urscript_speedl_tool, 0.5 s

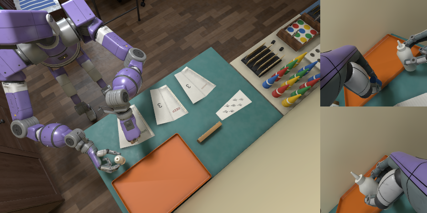R -189 897 81, 97 24 5, 4 3 -100, 30, tips 15 23 124, 24 69 125, 6 69 125, -10 43 56. L -121 851 172, 4 99 -10, -43 11 90, 3, tips 15 -34 124, 16 -58 125, 6 -45 62, -10 -43 56. Base. Camera 1021, 1 93 36, 100 -1 0

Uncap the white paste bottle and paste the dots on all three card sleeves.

speedl(in_tool([0.000, 0.000, 0.000, 0.00, 0.00, 0.00]), a=5) # right
rq_move(214) # right
set_thumb([0.000, 0.000, 0.000]) # right
set_index([0.000, 0.000, 0.000]) # right
set_middle([0.000, 0.000, 0.000]) # right
set_ring([0.000, 0.000, 0.000]) # right
speedl(in_tool([0.000, 0.000, 0.000, 0.00, 0.00, 0.00]), a=5) # left
rq_move(255) # left
set_thumb([0.003, 0.000, 0.000]) # left
set_index([0.000, 0.000, 0.000]) # left
set_middle([0.000, 0.000, 0.000]) # left
set_ring([0.000, 0.000, 0.000]) # left
set_base([0.010, -0.092, -0.027])
